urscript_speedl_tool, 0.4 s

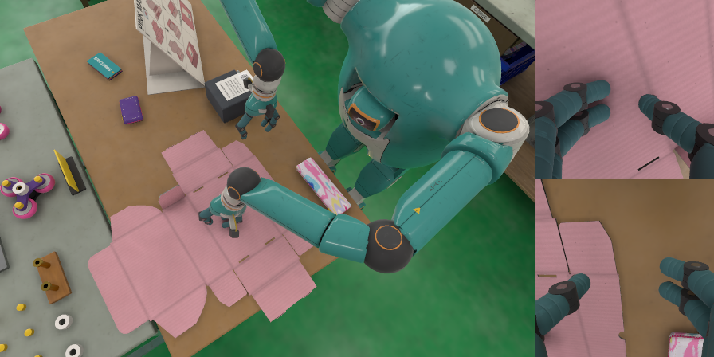R 7 796 513, -12 99 -10, 82 15 56, 59, tips 0 -39 146, 12 38 147, -12 38 147. L -90 853 258, -31 95 -6, -94 -32 -15, 24, tips 0 21 145, 12 -20 147, -12 -20 147. Base. Camera 1678, 5 91 41, 100 -5 0

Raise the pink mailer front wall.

speedl(in_tool([0.014, -0.007, 0.079, -0.01, 0.00, -0.01]), a=5) # right
rq_move(134) # right
set_thumb([0.000, 0.000, 0.000]) # right
set_index([0.000, 0.000, 0.000]) # right
set_middle([0.000, 0.000, 0.000]) # right
speedl(in_tool([0.000, 0.000, 0.000, 0.00, 0.00, 0.00]), a=5) # left
rq_move(176) # left
set_thumb([0.000, 0.000, 0.000]) # left
set_index([0.000, 0.000, 0.000]) # left
set_middle([0.000, 0.000, 0.000]) # left
set_base([0.000, 0.000, 0.000])
